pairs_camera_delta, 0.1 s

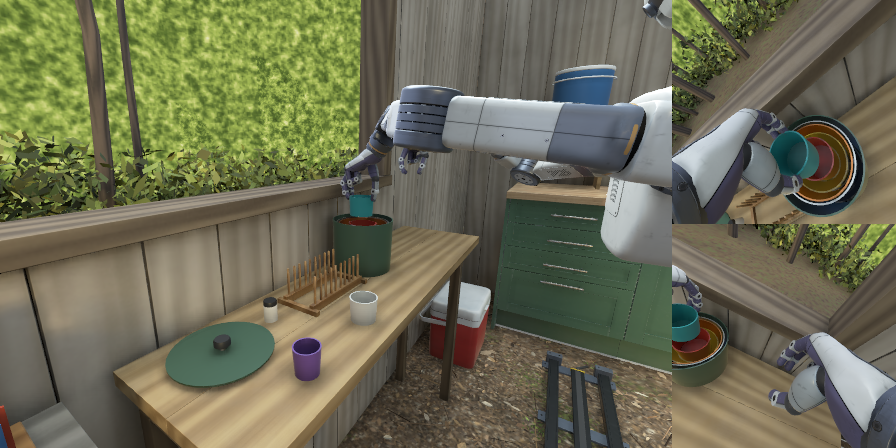R 259 -184 1081, -15 99 2, -82 -14 55, 38, tips 15 21 125, 24 73 126, 6 73 125, -10 41 66, -21 39 60. L 75 -83 927, 0 97 22, 78 14 -61, 65, tips 15 -8 124, 24 -88 125, 6 -88 125, -10 -42 56, -22 -41 51. Base. Camera 362, 0 -97 -24

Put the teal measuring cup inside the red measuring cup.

R: position x=+0 y=-1 z=-1 thumb thumb_x=+0 thumb_y=+0 thumb_z=+0 index index_x=+0 index_y=+0 index_z=+0 middle middle_x=+0 middle_y=+0 middle_z=+1 little little_x=+0 little_y=+0 little_z=+0 | L: position x=+3 y=-1 z=+10 rotation rx=+0.4 ry=+0.4 rz=+0.3 grip=-15 thumb thumb_x=+1 thumb_y=-15 thumb_z=-1 index index_x=-1 index_y=+9 index_z=+0 middle middle_x=+0 middle_y=+8 middle_z=-1 ring ring_x=+0 ring_y=+0 ring_z=+0 little little_x=+1 little_y=+1 little_z=+1
